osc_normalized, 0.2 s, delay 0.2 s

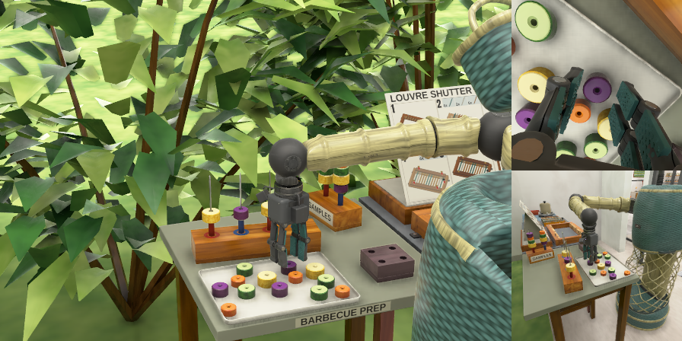R 672 154 52, -1 0 -100, 28 -96 0, 43. Camera -918 760 891, 89 -30 -35, -32 -95 -1

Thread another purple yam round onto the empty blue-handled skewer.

[0.003, 0.000, -0.020, 0.000, 0.000, 0.000, 0.23]
